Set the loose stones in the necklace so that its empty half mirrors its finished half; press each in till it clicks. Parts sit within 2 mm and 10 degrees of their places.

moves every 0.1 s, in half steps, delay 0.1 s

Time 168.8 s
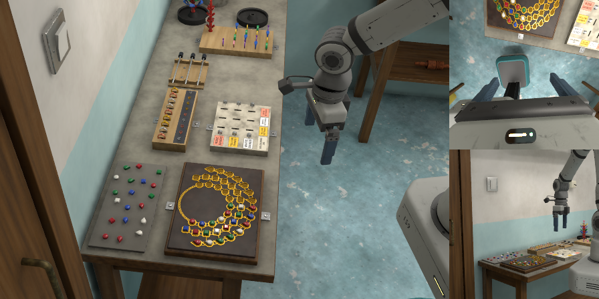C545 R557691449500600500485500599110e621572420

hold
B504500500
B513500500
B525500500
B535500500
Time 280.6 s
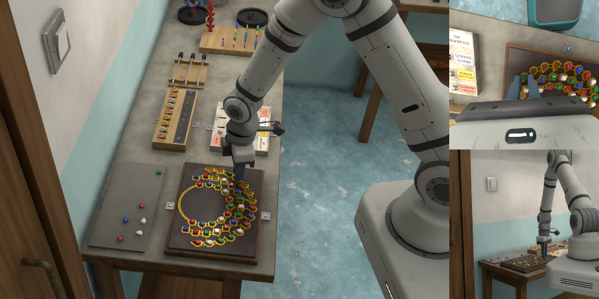C545 R518739469500600500515500401015e553597446

R498500500500500502485
R500500500
hold
hold
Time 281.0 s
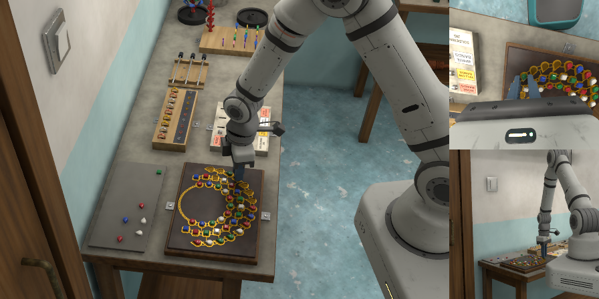C545 R518739468500600501515501401009e553597445

hold
hold
R500502500
R500508500
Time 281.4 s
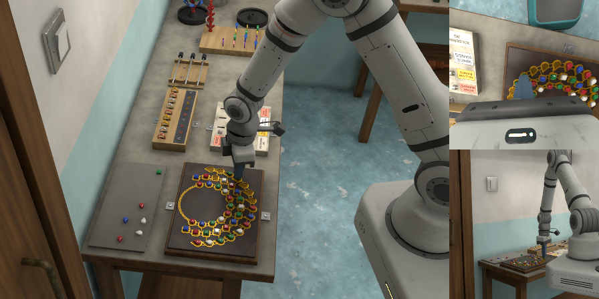C545 R518739468500600501515501401000e553597445

R500512500
R500516500
R500520500
R500526500
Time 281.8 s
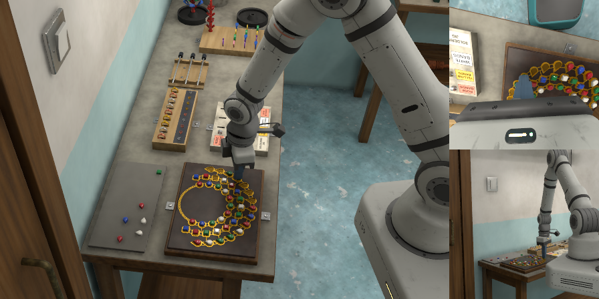C545 R518740468499600501515501401000e552598446

R500528500
hold
R500530500
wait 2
R500516500
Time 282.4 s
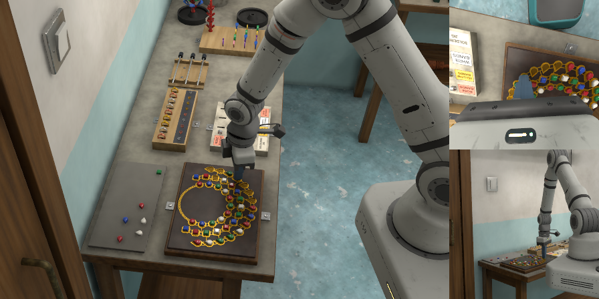C545 R518741468499600501515501401000e552598446

R500502500
R500488500
R498478498500498500500
R492478493500486500500
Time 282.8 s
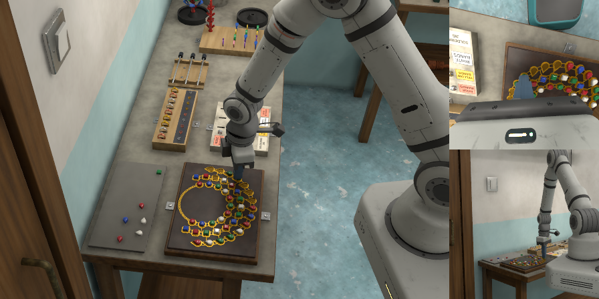C545 R518739468500600500516501401000e553597445

R479490483500468500500
R456498469500438500500
R437500456500410500500
R429500448500396500500
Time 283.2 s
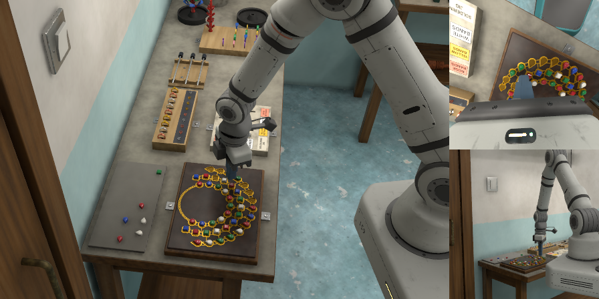C545 R511737464500600500544501410000e552596443

R427500449500394500500
R427500449500394500500
R426500447500392500500
R426500447500392500500
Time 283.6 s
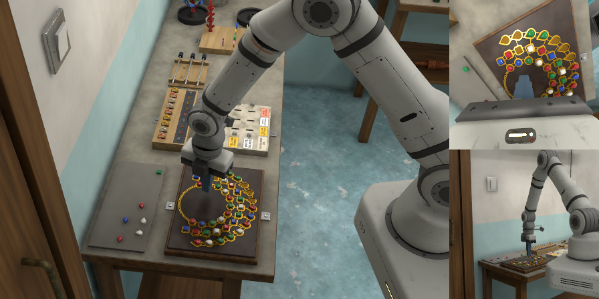C545 R496737454500600501593500464000e545600436

R427500449500394500500
R429500448500394500500
R426502447498394500518
R426506447498392500500
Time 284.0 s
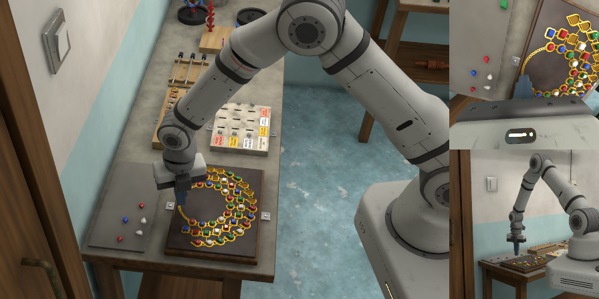C545 R481737444500600501593500537000e538604429

R427512449500392502500
R429518448500392502500
R431522450500398502500
R447524461500422500500
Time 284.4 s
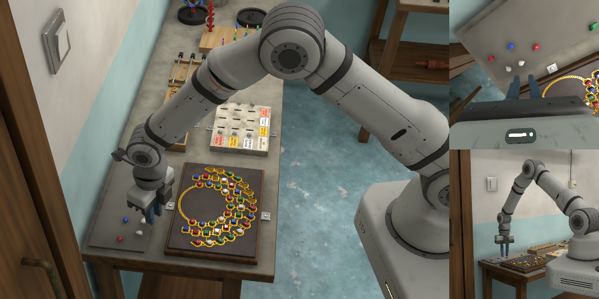C545 R465741432499600501535500594018e529614422

R466524476500450500500
R485516489500476500500
hold
hold
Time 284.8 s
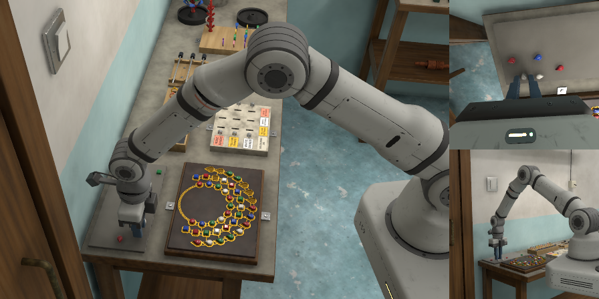C545 R460744429500600501513499599018e525619420

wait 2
R500506500
R500514500
R500514500
hold
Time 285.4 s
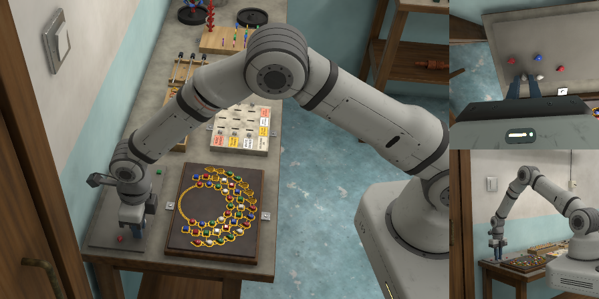C545 R460746429500600501513500599018e525620420

hold
R500500500500500500482
hold
hold
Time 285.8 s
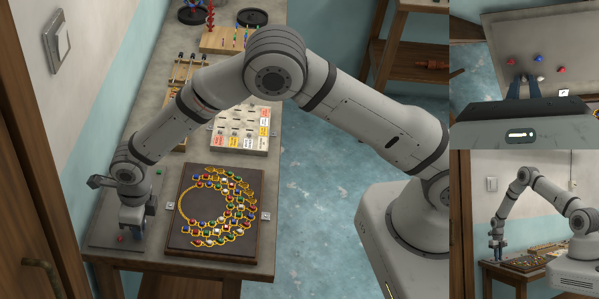C545 R460746429499600501513500599018e524620420

hold
hold
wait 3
R502486500
R504472502
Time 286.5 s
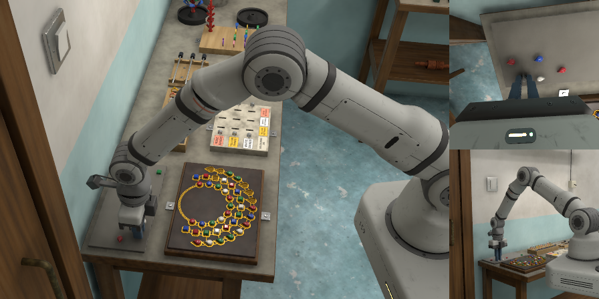C545 R460746429500600501513500599011e525620420

R512464507
R527466516500502500500
R554472533500504500500
R577476545500504500500
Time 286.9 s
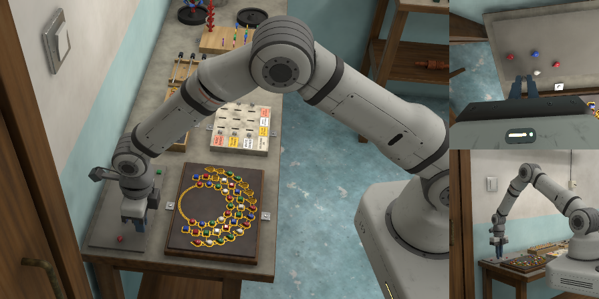C545 R463740431499600501514500599011e528615421

R590486552500506500500
R592494552500506498500
R592500552500506498500
R592500552500506498500
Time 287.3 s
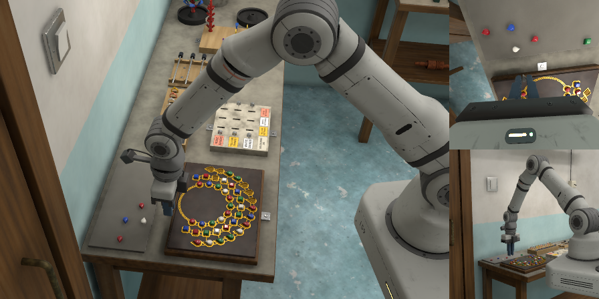C545 R481737441499600500518500598011e538604428

R592500554500506500500
R590500552502506498500
R590500552502506498500
R590498552
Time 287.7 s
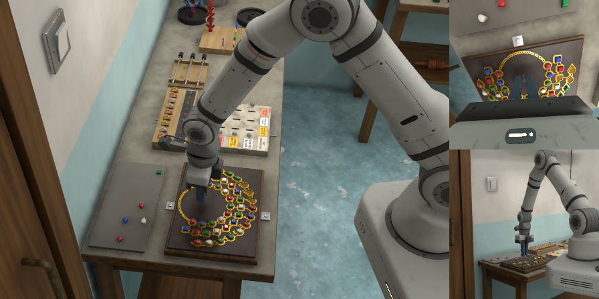C545 R498737450499600500521500598011e544599433

R592500554500506500500
R587500550500506500500
R567506538
R542510523502502498500
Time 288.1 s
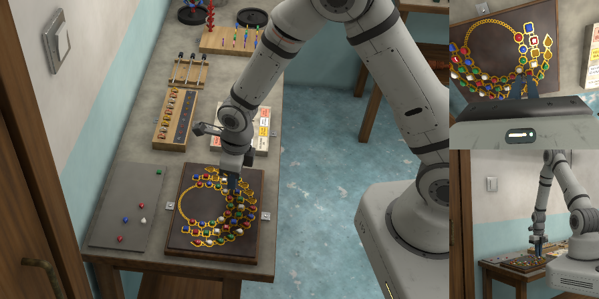C545 R518737461499600500525500597011e554594442

R519510511
hold
hold
hold
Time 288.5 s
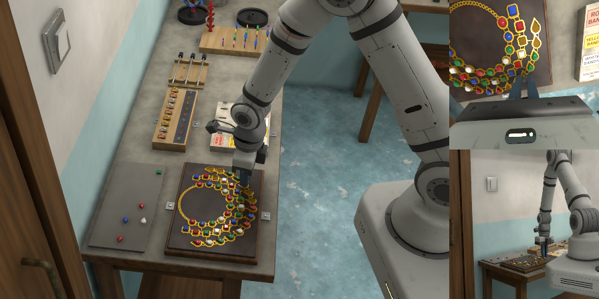C545 R522739463500600501526499597011e554595443

R500508500
R500516500
R500520500
R500516500
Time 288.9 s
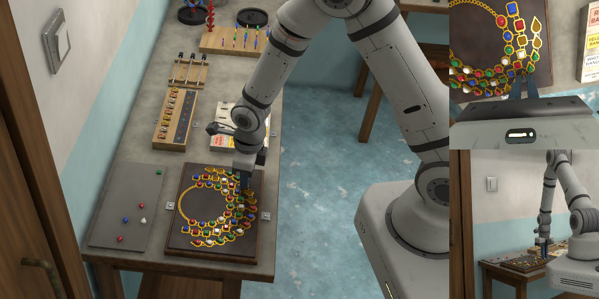C545 R522741463501600501526499597011e552596444

R500514500
R500518500
hold
hold
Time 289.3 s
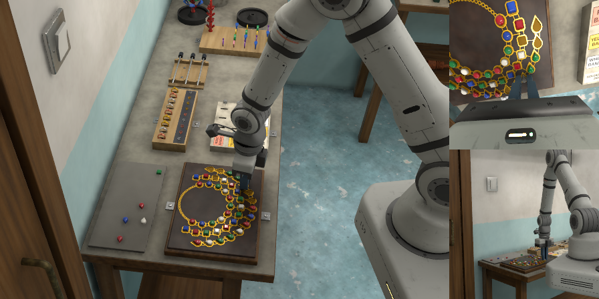C545 R522742463500600501526499597011e552597444

R500506500
R500496500
R500496500
R500496500
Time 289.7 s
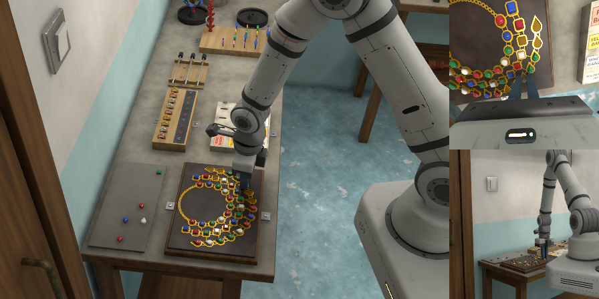C545 R522741463501600501526499597011e552597444

R500498500
hold
hold
R500504500
R500506500500500500510
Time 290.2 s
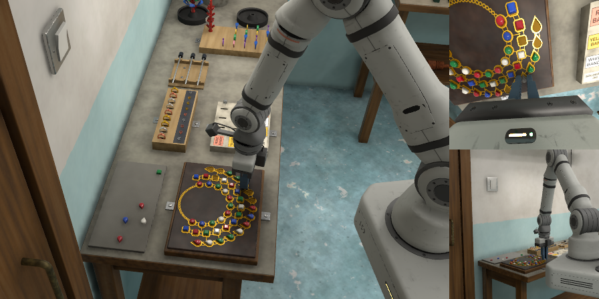C545 R522741463500600501526499597011e552596444

R500506500500500500504
R500500500
R500492500
R500484500
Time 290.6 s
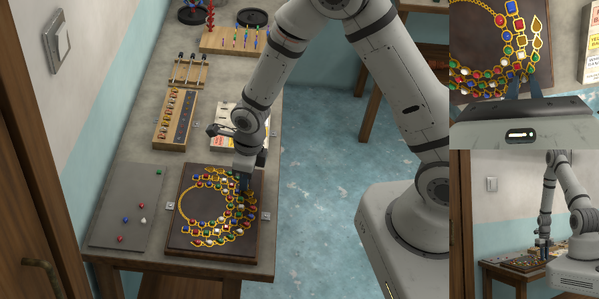C545 R522742463501600501526499597021e552597444

R500484500498500502500
R500490500
hold
hold
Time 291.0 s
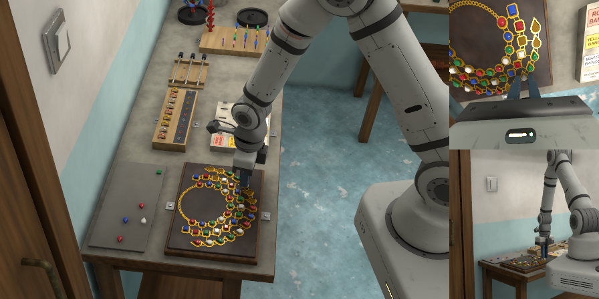C545 R522739464500600500526500597015e554595443

R500500498500500500485
hold
R500500500
hold
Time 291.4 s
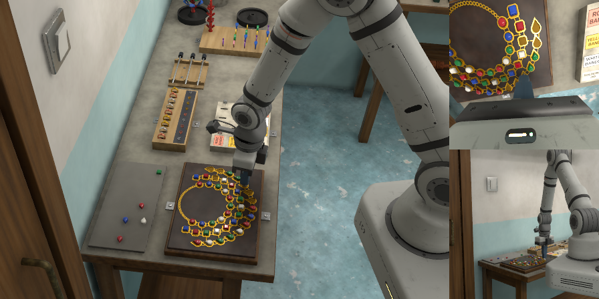C545 R522739463500600500526500597000e554595443

hold
R500504500
R500510500
R500514500
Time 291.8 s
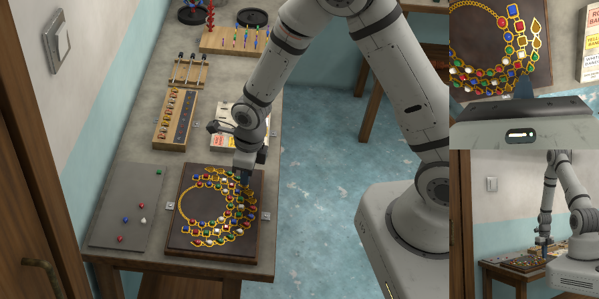C545 R522740463500600500526500597000e554595443

R500518500
R500524500
R500528500
R500528500
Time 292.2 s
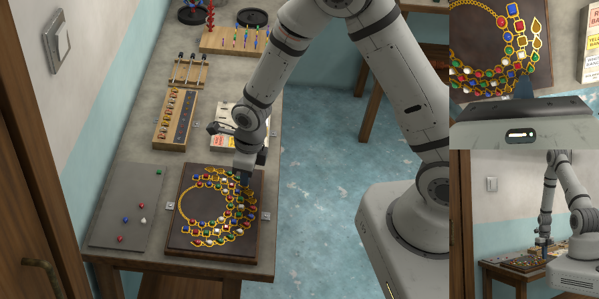C545 R522741463499600500526500597000e553596444

hold
hold
R500514500
R500502500
R500488500
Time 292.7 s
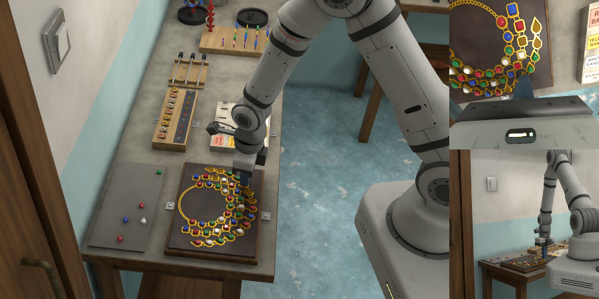C545 R522741463500600500526500597000e553596444

R498478498
R488480493500494500500
R473490486500484500500
R446498471500466500500
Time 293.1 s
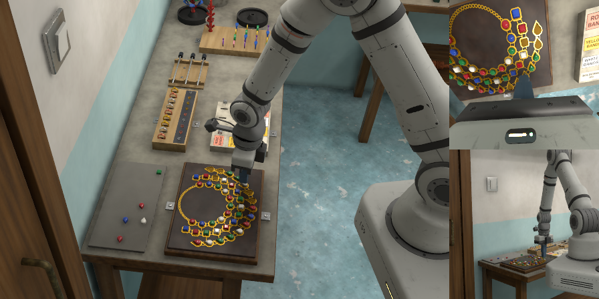C545 R520737463500600500523500597000e554594442

R421500457500450500500
R408500448500442500500
R406500448500442500500
R409500450500442502500
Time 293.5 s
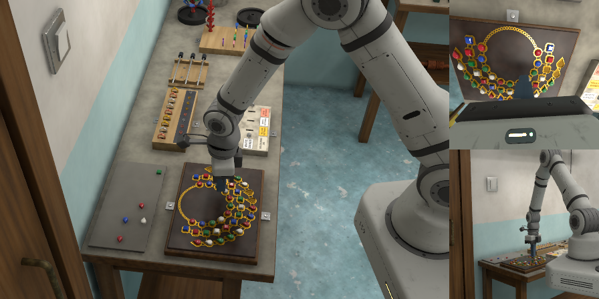C545 R504737454500600500489500599000e548597437

R409500450500442502500
R408500448500442502500
R406500448500442500500
R407498450500442500500
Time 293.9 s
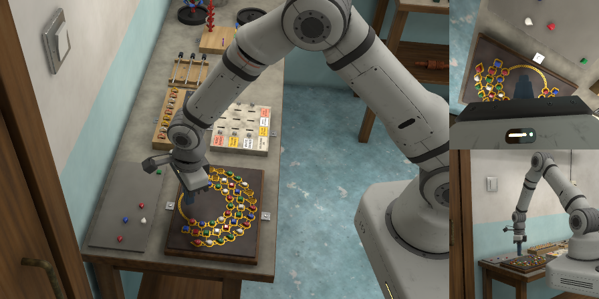C545 R483737443500600501446499584000e538604428

R409500450500442500518
R409504450498444502500
R408508448498444502500
R407516450500442502500
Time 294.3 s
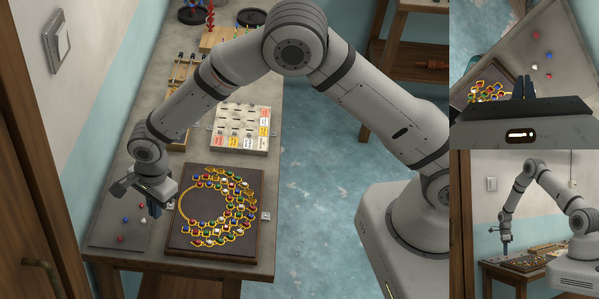C545 R464738434500600500418500557012e529613422

R411524452500444502500
R431528462500458502500
R458526477500474502500
R481516489500488502500
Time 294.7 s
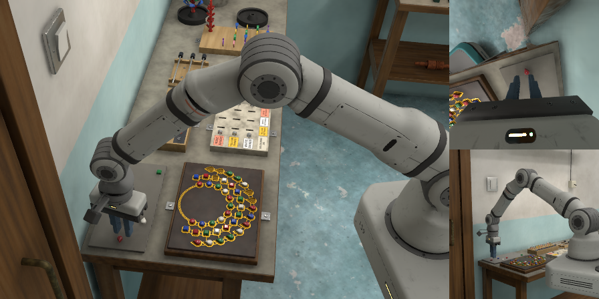C545 R451743426499600500405499531018e523623418

hold
hold
R502498502500500500500
hold
hold
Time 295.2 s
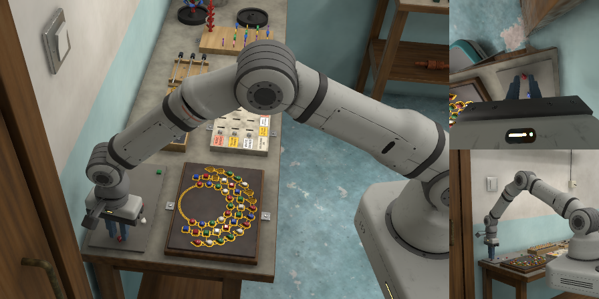C545 R449744426499600500404499527018e521625418

R500508500
R500514500
R500514500
R500506500
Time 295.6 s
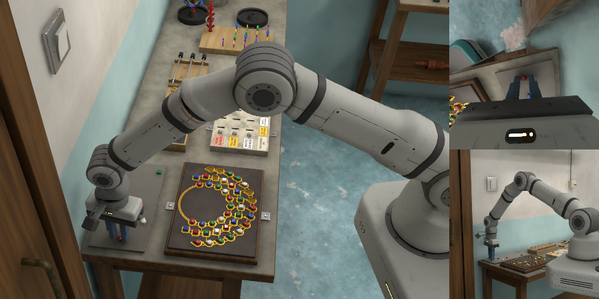C545 R449746426499600500404499527018e521626418

hold
R500500500500500500482
hold
hold
hold
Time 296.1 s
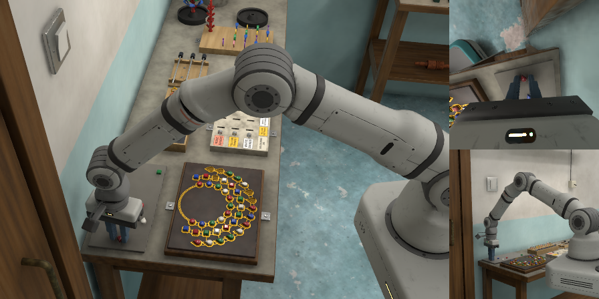C545 R449746426499600500404499527014e521627418

hold
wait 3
R502486500
R504472502500502500500
R514464505500510500500
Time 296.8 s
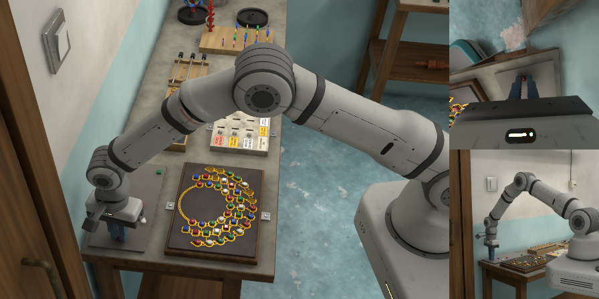C545 R449745426499600500404499527011e522625418

R529466512500520500500
R556472526500536500500
R581476537500552498500
R597486544500560498500
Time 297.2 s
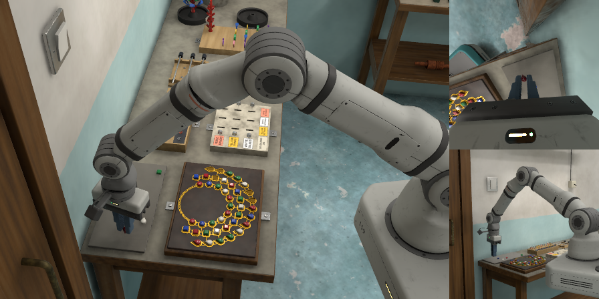C545 R455739428499600501408499540011e525619419

R599494544500562498500
R599500544500562498500
R597500544500564498500
R597498544500564500500
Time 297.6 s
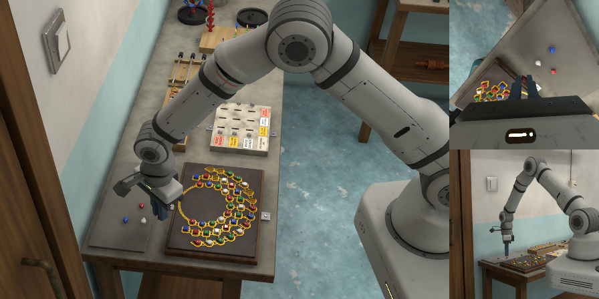C545 R475737436499600500433499575011e534607424

R597500544500562500500
R597500544500562500500
R597500544500562498500
R595500542500562498500
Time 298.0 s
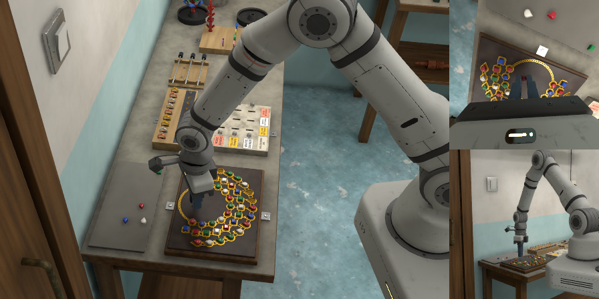C545 R497737446499600500477500597011e545598431

R597500542500562498500
R597500544502562498500
R593500542502560500500
R570506532502546500500
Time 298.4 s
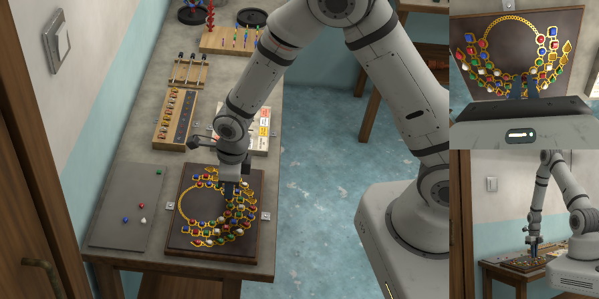C545 R514737453500600500515500599011e551594436

R545510521500530500500
R519510511500514498500
hold
R500500500
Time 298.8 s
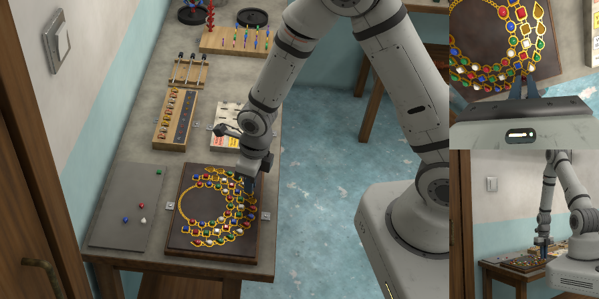C545 R525739458500600501539499592011e554593440

hold
hold
R500508500
R500516500
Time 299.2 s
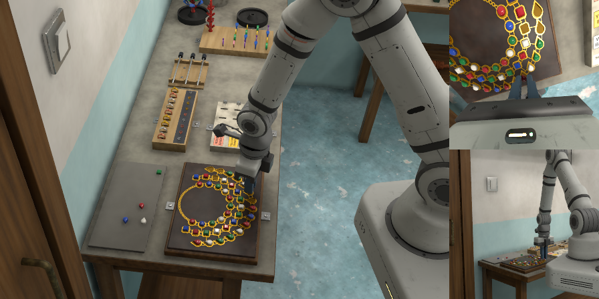C545 R525739458500600501539499592011e554594440

R500518500
R500512500
R500506500
hold
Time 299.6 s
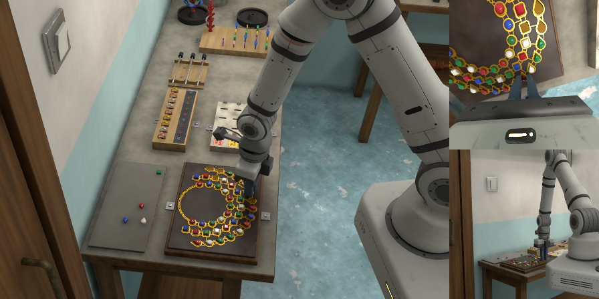C545 R525741458500600501539499592011e552595441

hold
R500506500500500500510
R500506500500500500504
R500498500
R500486498
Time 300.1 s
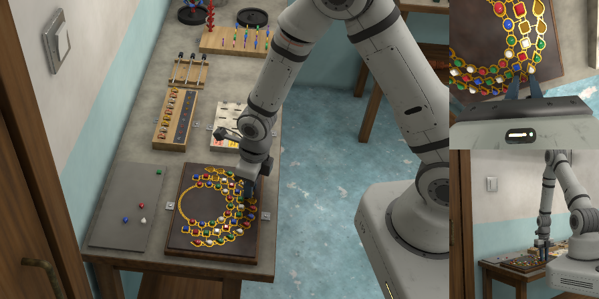C545 R525742458500600501539499592018e552595441

R500482500
R498488500
R498496500
R498498500
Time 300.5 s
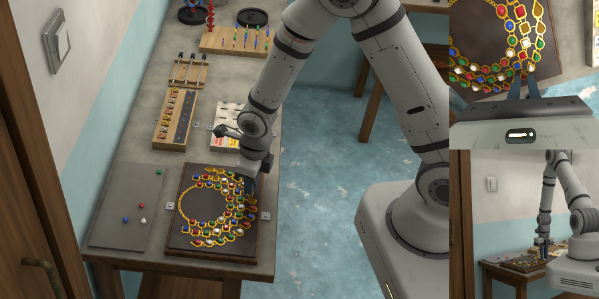C545 R524739458500600501539499592015e554594440

hold
R500498500498500502485
R500500500
R500500500500500500500
